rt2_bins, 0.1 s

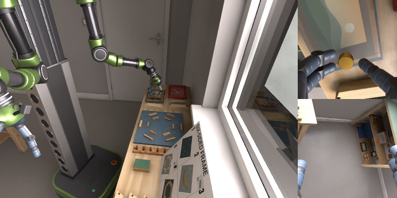R 347 -473 347, 53 -50 -68, 8 -77 63, 126, tips 0 -75 146, 12 74 147, -12 74 147. L 395 452 59, 0 -1 -100, 100 -8 1, 34, tips 0 26 146, 12 -25 147, -12 -25 146. Base. Camera 806 -595 722, -34 77 -53, 91 41 0

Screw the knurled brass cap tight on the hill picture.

0 128 128 128 128 128 128 0 128 128 128 128 128 128 128 128 128 128 128 128 128 128 128 205 128 126 128 128 130 128 128 129 128 128 128 128
